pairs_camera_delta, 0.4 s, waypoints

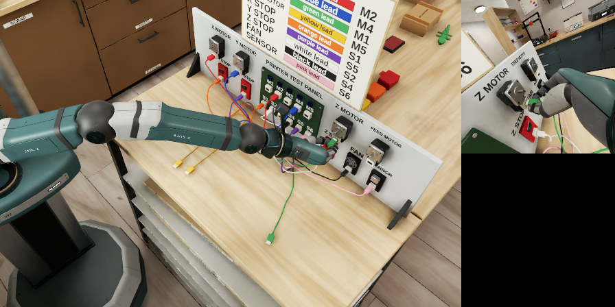R 266 -25 1102, 67 -23 71, 66 63 -42, 3, tips 14 34 125, 16 59 126, 7 45 62. Base. Camera 1009, -1 -62 -78

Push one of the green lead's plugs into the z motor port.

position x=+4 y=-6 z=+2 rotation rx=+1.4 ry=-0.8 rz=+0.8 grip=-3 thumb thumb_x=+6 thumb_y=+18 thumb_z=-6 index index_x=+4 index_y=-20 index_z=-7 middle middle_x=+0 middle_y=+0 middle_z=+0 | base forward=+0 left=+0 turn_left=+0.0
